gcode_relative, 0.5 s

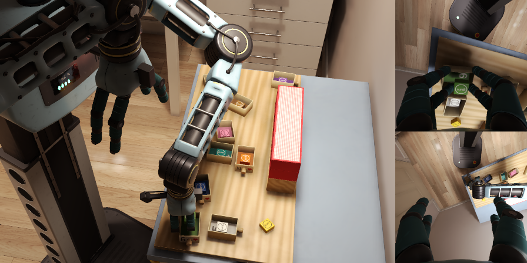R 336 -95 1312, 0 0 -100, 0 100 0, 112, tips 19 -66 131, 19 66 131, -19 66 131, -19 -66 131. L 351 10 868, -5 7 -100, -59 80 9, 37, tips 19 27 131, 19 -26 131, -19 -20 129, -19 20 129. Base. Camera 718 -492 1873, -36 56 -74, 85 53 -1

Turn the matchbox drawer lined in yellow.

T1 G91 G1 X0.0 Y0.6 Z0.0
T2 G91 G1 X-22.8 Y82.6 Z0.6 A-0.5 B-0.2 C37.1 S59.8
T2 M100 (thumb) 0.0 4.0 0.0
T2 M100 (index) 0.0 -4.0 0.0
T2 M100 (middle) 0.0 -17.4 3.5
T2 M100 (ring) 0.0 17.2 3.5
